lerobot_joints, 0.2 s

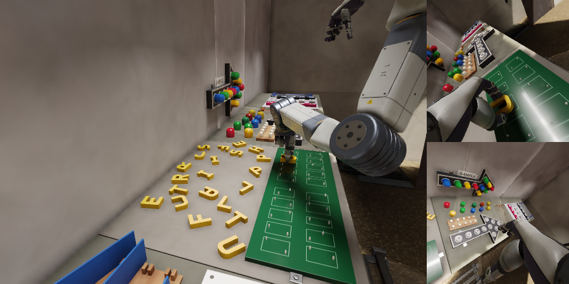R joints 99 10 -76 100 -117 102 -97, 517 59 461, 0 0 -100, 100 0 0, 96, tips 15 -12 123, 21 106 124, 4 106 125, -13 107 122, -28 104 102. L joints -19 31 8 111 53 -63 -35, 387 317 47, -2 -1 -100, -82 58 1, 34, tips 15 -23 124, 24 -71 125, 6 -72 125, -10 -42 56, -22 -42 51. Torso joints 882. Base. Camera -345 784 413, 91 -22 -34, -25 -97 -3
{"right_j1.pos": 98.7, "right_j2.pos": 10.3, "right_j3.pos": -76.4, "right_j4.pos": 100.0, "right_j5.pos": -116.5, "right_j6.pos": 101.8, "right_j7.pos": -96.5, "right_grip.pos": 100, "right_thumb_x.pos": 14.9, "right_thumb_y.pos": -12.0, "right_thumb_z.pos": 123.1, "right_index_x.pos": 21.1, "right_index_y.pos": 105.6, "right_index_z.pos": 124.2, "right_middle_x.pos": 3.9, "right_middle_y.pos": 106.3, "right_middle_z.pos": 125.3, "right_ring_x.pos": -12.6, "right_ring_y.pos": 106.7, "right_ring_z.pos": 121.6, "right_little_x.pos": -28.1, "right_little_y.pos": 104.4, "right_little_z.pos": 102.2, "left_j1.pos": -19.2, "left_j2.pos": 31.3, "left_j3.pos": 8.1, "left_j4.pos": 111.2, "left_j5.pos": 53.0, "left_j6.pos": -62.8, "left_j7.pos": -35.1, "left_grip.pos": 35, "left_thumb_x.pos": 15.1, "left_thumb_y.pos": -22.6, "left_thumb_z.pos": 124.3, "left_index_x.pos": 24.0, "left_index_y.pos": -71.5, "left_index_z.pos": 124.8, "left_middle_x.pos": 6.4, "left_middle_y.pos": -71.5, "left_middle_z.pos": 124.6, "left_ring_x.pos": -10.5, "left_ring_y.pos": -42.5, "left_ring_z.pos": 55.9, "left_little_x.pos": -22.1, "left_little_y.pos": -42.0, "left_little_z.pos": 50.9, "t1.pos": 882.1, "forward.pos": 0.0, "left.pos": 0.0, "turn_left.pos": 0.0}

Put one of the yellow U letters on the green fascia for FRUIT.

{"right_j1.pos": 98.7, "right_j2.pos": 10.3, "right_j3.pos": -76.4, "right_j4.pos": 100.0, "right_j5.pos": -116.5, "right_j6.pos": 101.7, "right_j7.pos": -96.5, "right_grip.pos": 100, "right_thumb_x.pos": 14.9, "right_thumb_y.pos": -12.0, "right_thumb_z.pos": 123.1, "right_index_x.pos": 21.1, "right_index_y.pos": 105.6, "right_index_z.pos": 124.3, "right_middle_x.pos": 3.9, "right_middle_y.pos": 106.3, "right_middle_z.pos": 125.3, "right_ring_x.pos": -12.6, "right_ring_y.pos": 106.7, "right_ring_z.pos": 121.6, "right_little_x.pos": -28.1, "right_little_y.pos": 104.4, "right_little_z.pos": 102.2, "left_j1.pos": -18.7, "left_j2.pos": 31.2, "left_j3.pos": 7.4, "left_j4.pos": 110.7, "left_j5.pos": 52.9, "left_j6.pos": -62.7, "left_j7.pos": -35.4, "left_grip.pos": 20, "left_thumb_x.pos": 17.1, "left_thumb_y.pos": -46.9, "left_thumb_z.pos": 117.7, "left_index_x.pos": 22.3, "left_index_y.pos": -60.2, "left_index_z.pos": 122.0, "left_middle_x.pos": 5.9, "left_middle_y.pos": -60.2, "left_middle_z.pos": 120.9, "left_ring_x.pos": -10.7, "left_ring_y.pos": -42.7, "left_ring_z.pos": 55.7, "left_little_x.pos": -21.4, "left_little_y.pos": -41.2, "left_little_z.pos": 51.5, "t1.pos": 882.1, "forward.pos": 0.0, "left.pos": 0.0, "turn_left.pos": 0.0}
